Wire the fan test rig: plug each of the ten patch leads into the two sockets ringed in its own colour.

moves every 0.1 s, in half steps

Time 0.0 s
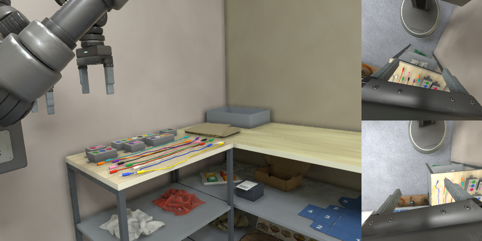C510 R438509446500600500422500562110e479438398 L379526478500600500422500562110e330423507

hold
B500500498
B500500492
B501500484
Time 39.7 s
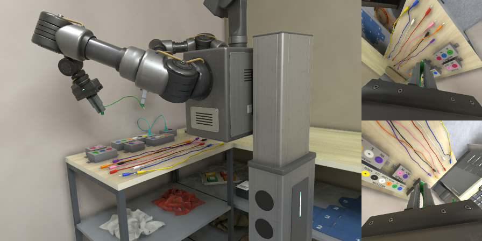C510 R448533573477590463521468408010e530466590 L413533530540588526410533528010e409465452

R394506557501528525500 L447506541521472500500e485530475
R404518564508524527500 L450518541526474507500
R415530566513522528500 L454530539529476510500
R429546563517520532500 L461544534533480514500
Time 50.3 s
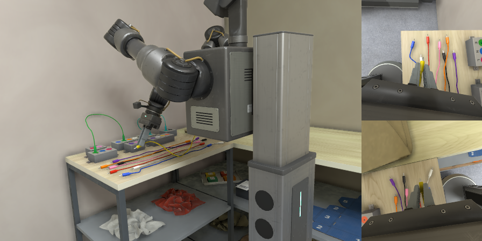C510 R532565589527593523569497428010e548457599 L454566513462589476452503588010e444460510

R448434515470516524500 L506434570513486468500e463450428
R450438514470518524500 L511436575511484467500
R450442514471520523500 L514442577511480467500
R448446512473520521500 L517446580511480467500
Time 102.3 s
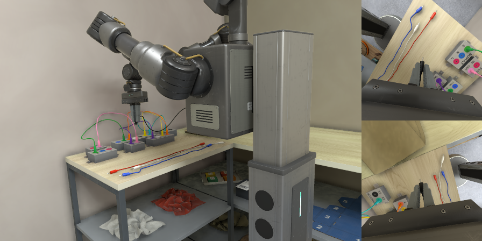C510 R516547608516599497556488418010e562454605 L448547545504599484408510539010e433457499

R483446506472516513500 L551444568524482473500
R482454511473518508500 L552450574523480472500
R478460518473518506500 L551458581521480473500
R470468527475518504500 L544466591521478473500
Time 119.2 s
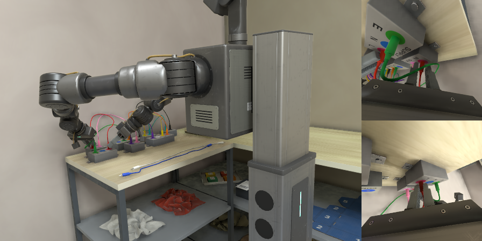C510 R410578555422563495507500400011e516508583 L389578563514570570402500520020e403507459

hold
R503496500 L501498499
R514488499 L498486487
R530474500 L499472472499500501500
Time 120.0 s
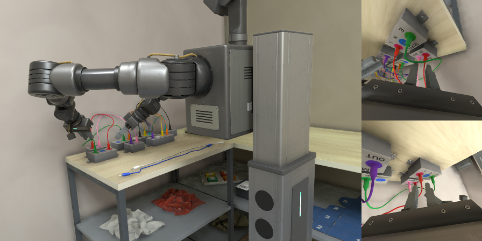C510 R421568555424565495507500400019e522496591 L390567553514573567402499521019e401496447

R566422487501496482500e522406509 L545424430483510504500
R564426486500496476503 L555428431479514505497
R567432488501496472500 L565434432475516507500
R572440492503496467500 L570442434471518508500
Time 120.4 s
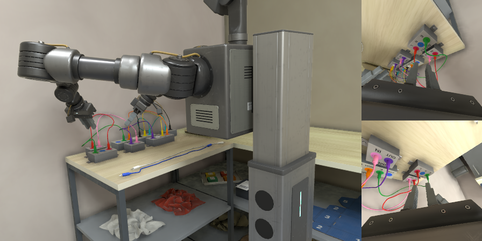C510 R435552552435576494510500400022e527478592 L400551537517582555405499530019e403484438

R578452498505494464500 L576456437469520510500
R584466503505494462500 L574468443468520511500
R593484517505494462500e524444495 L573482450467520513500
R601494529505494462500e531454504 L569492460465520514500
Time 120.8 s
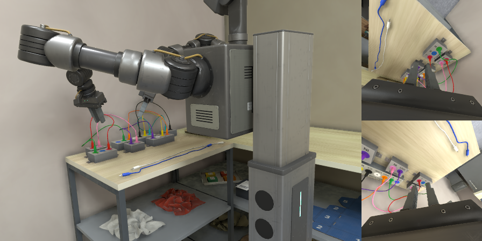C510 R452544552456590495514501401022e531465591 L415544525515592535409499542016e405474439

R608506542504496463500e536466514 L564504471468518514500e517450559
R610510549504496466500e541476521 L559510480471518514500
R609516556504496469500e544482526 L552514488474516514500
R606518559506496470500 L545516492477514514500
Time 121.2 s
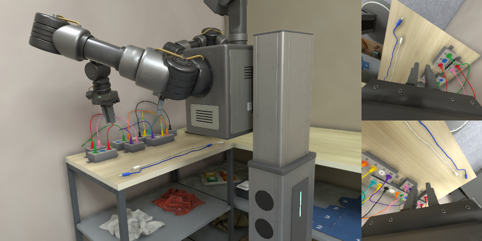C510 R473546562477597497517500401022e539459595 L426545521508599515415500553016e408465451

R605520560504496471500 L541516497479512514500
R603522562504496471500 L541518499481512512500
R602522560504496474500 L540520501481512512500e529476575
R602524560504498474500 L538524502482512514500e538470577
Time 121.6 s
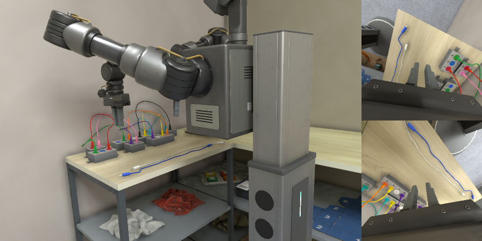C510 R493550573495600499520500402022e548459601 L434549520500600501420500560016e413461465

R602526557504498474500 L538526502482512514500e541474580
R602530555504498474500 L537528501482510514500
R603536550506496473500e528504517 L538534500481510515500
R601542543507496471500 L541540497480510517500e553500594
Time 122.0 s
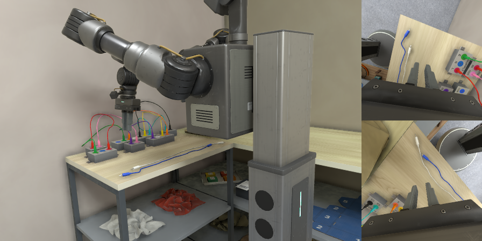C510 R514556585512599502521500402022e556460606 L442554521489599488424500566016e421458482

R601548532508496470500 L545550489480510519500e566502603
R599558519508498467500 L546560482478510521500e569518609
R585572502508498467500 L546576477478508521500e566550612
R567582488507498469500 L538588476478506521500e563574606
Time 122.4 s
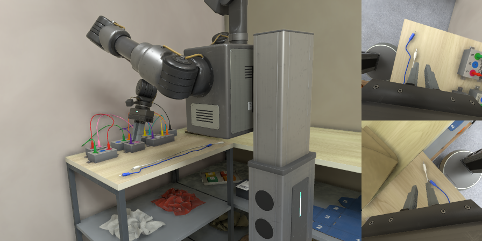C510 R533567589533594508523500403022e553466607 L451566518475593475429500570016e434462503

R543580485507498474500 L526586480482504516500e552578585
R522568488505500483500 L515572487489502512500
R507540493502500491500 L507540493495502506500
hold
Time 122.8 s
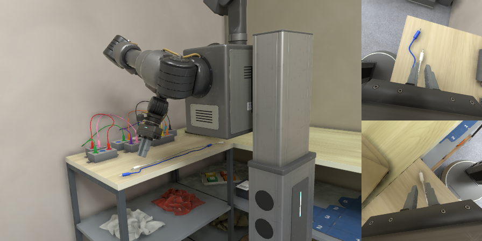C510 R539581587545588511524500403022e543478606 L454581515466588467431500572016e442475516

L501500499
hold
hold
R513504504502500489500e478500485 L491504492493500507500e528498517
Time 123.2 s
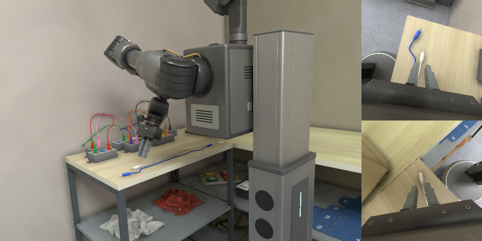C510 R539581587545588511524500403022e543478606 L455581514466588467431500572016e442476517

R527508506505500477500e456504471 L482508484485500516500e551502533
R534518507508500467500e442522463 L478518477476500524500e562526548
R534526507510500466500 L476526476474498525500e557550547
R524532506507500471500 L482532481480500522500e546560539
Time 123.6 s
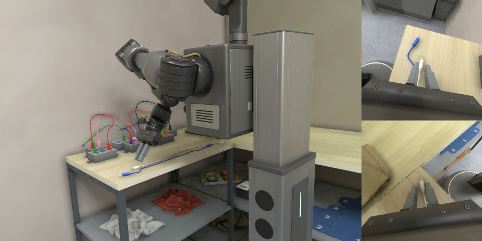C510 R545583588559579514524500403022e533483600 L451583511456579458431500572016e452480524

R513530504505500480500e457540469 L490530491487500515500e537552528
R507526501502500489500e468524473 L498526496492500509500e522540517
R503518500e478510480 L499520499
R501512499
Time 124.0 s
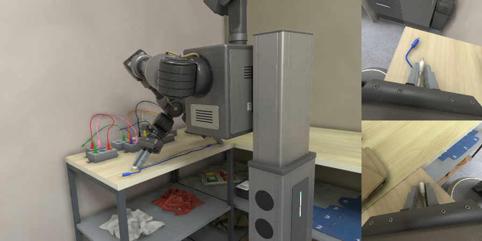C510 R547589588569571517524500403022e527488595 L449589509449571451430500572016e457488528

hold
R500502500 L500502500
R500502500500500500478 L500502500500500500484
hold
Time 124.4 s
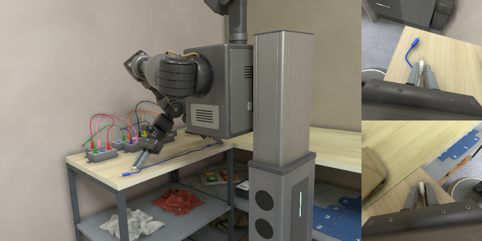C510 R547590588569570517524500403020e526488595 L449590509449570450430500572012e457489528

hold
hold
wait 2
R490486505499500507500 L498486509504500496500
R481468509497500516500 L495470517508500491500
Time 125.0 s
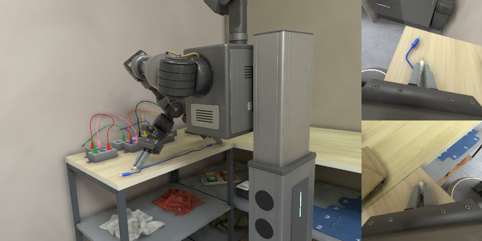C510 R547589588568571517524500403010e527488595 L449589510450571451430500572010e457488528

R467446513494502524500 L496446529513498485500
R458430513492504530500 L499432534517496481500
R450422514490506534500 L499422540520494478500
R447418514489506536500e579408520 L501420544522492476500
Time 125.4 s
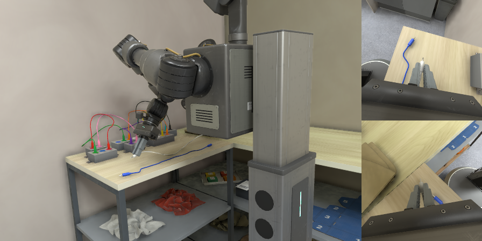C510 R539576591553584511522500402010e538471600 L449577516460582458429501570010e448472520

R444422514489508536500e579420515 L502422548520488475500
R443422513489512536500e579434515 L502424551520484475500
R444428508490514534500e577448516 L504430552520482475500
R444432508489516533500e571460514 L507432555522480476500
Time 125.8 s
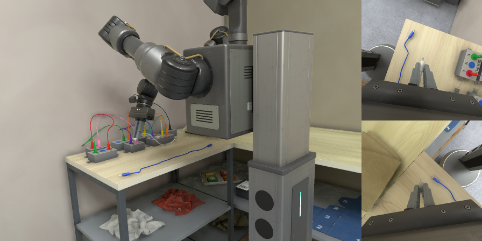C510 R527561594531595502515497401010e554457603 L449561526478592468422504563010e440458507

R444438506490516532500 L510438555520478475500
R442440504490518532500 L511442553520474475500e474474455
R443446500492520530500 L513448555519474476500
R442450499491520527500 L515448557519472479500
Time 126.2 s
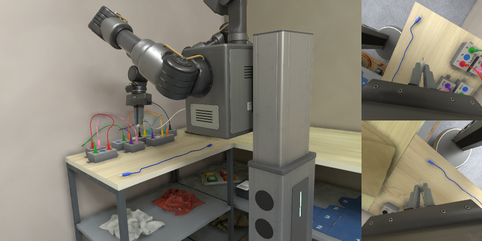C510 R517550594513599494505493400010e566452606 L451551536497597478415509552010e435452498

R442454496493520526500 L518454560517472478500
R437456494491522524500 L517456561516470479500
R434460492491522522500 L519462566515470478500
R433464490492522520500 L520464570513468480500
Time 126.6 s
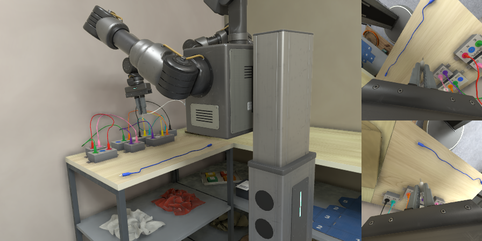C510 R504540593492599487491486401010e570452607 L455540549516598492407518533010e432453495

R432470492495520517500e490500496 L516470574513468482500
R430476493495520514500e481502494 L509476579512466487500
R432482500496520513500e476504494 L498482579512466490500
R434486507499520513500 L485486581514464494500
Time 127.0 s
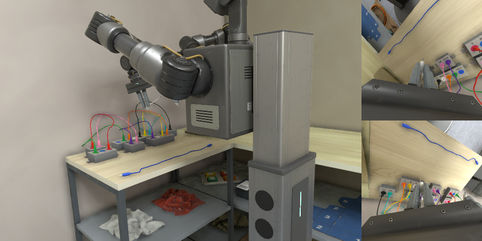C510 R492535592481597486480482404010e566453606 L457536563526597503405525516010e432457498

R438490514503518514500 L473490581516464501500
R446494518506518514500 L463494580517464505500
R452498524508516512500 L455498576517466508500
R455504526509516514500 L451502572519466512500e509512517
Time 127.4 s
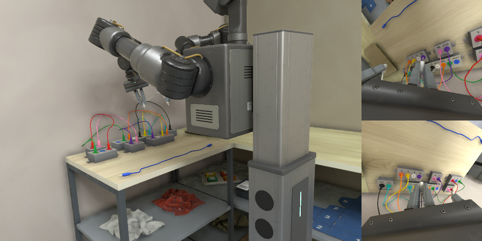C510 R479533596470595492468482407010e561454605 L450534581522595521403524492010e433461502

R456510528512514514500 L451508569521468516500e506510511
R460516526515512516500 L451514563522470517500
R464522524516512518500 L453524557524474519500
R469532523518512519500 L457532553524476522500
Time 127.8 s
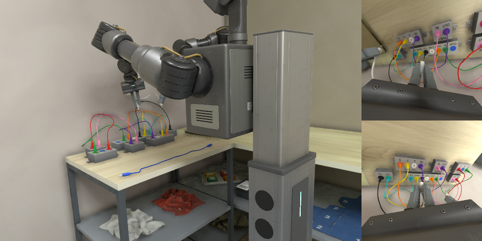C510 R470536601460592504462487409010e558458606 L440536594506593537405516475010e434465505

R473542521519510520500e492524509 L464544546525478523500
R478556518521508522500 L471554538527482524500
R482570514522506523500 L476570529529484524500
R485582508522506523500 L483582525529488524500e483556506
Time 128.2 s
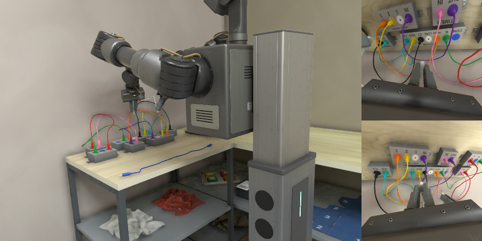C510 R466547605448583519457494410010e556465608 L434547602486584553407507464010e432473507

R489594503521504524500 L490598517525490523500e488566510
R493602502520502523500 L495604512522494520500e492572515
R497592503513502515500e494600524 L499594504516496515500e493570510
R499576501509502508500 L500576500510500509500e496554507
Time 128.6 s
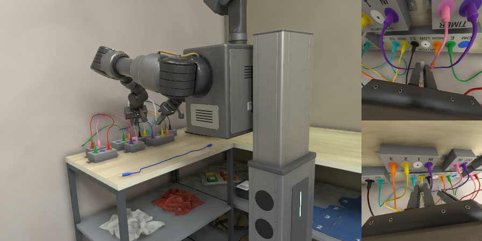C510 R464566605438572530456499410010e553482613 L432566605473572563408501460010e430486509

R500552500 L501554499504500504500
R501534499 L501536499
R501520499 L500520497
R501514499 L500514497
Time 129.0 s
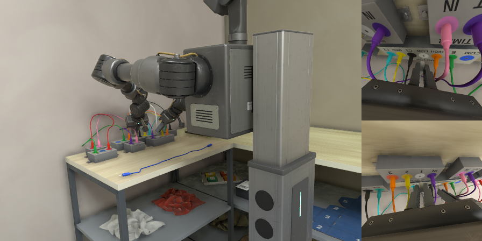C510 R464574605437571532455500410010e553490614 L432575605471571565408500460010e430493510

R500510500 L500510500
R500510500 L500510500
R500510500 L500508500
R500510500 L500510500e496516496
